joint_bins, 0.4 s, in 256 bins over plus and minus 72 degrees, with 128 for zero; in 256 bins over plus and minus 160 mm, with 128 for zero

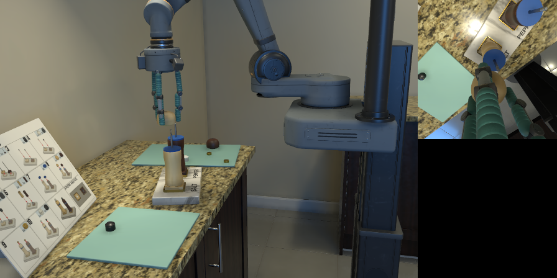R joints -4 -18 12 114 -17 63 2, 498 129 257, 1 1 -100, 5 -100 -1, 54. Torso joints 918. Base. Camera 35 1196 512, 29 -92 -27, -96 -29 -4

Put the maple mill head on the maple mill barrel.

132 129 125 133 129 125 124 87 128 128 128 128
